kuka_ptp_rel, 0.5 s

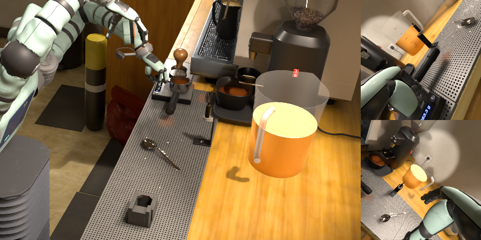R joints 170 37 -88 57 -116 128 -170, 488 6 353, 0 0 -100, 100 0 0, 81, tips 13 -10 103, 18 89 104, 3 90 105. L joints 88 109 -49 124 109 -59 45, 533 288 54, 17 -7 -98, -92 34 -18, 0, tips 18 -37 68, 14 -41 105, 5 -37 62. Torso joints 86. Camera 843 -1386 1050, -11 83 -55, 98 19 9

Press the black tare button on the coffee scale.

L: PTP_REL {A1 -0.46, A2 0.20, A3 -0.28, A4 0.50, A5 -0.84, A6 0.85, A7 0.17}
